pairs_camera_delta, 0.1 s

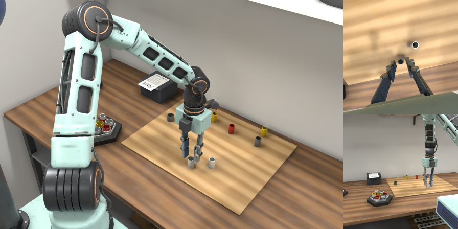R 63 130 1230, -1 80 60, 78 38 -49, 33. Base. Camera 907, 1 -80 -60

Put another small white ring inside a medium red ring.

position x=+0 y=+5 z=+3 rotation rx=+0.3 ry=+0.2 rz=-0.3 | base forward=+0 left=+0 turn_left=+0.0
